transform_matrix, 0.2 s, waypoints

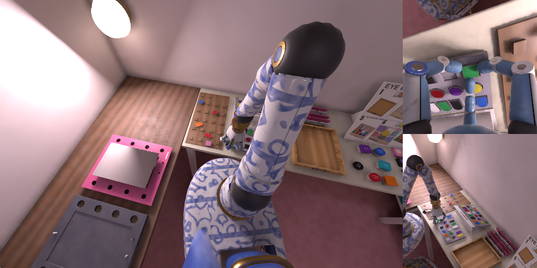R 332 -49 11, 0 0 -100, 91 42 0, 26, tips 0 -23 132, 19 11 132, -16 10 132. Base. Camera 6 145 720, 49 -4 -87, -9 -100 0
matrix: -0.424 0.906 -0.001 0.332 0.906 0.424 -0.002 -0.049 -0.002 -0.002 -1.000 0.011; gripper: 0.026; thumb: 0.000 -0.023 0.132; index: 0.019 0.011 0.132; middle: -0.016 0.010 0.132
base: 0.000 0.000 0.000

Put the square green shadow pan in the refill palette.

matrix: -0.426 0.905 0.001 0.332 0.905 0.426 -0.004 -0.050 -0.004 -0.001 -1.000 0.011; gripper: 0.012; thumb: 0.000 -0.017 0.130; index: 0.015 0.006 0.129; middle: -0.013 0.007 0.130
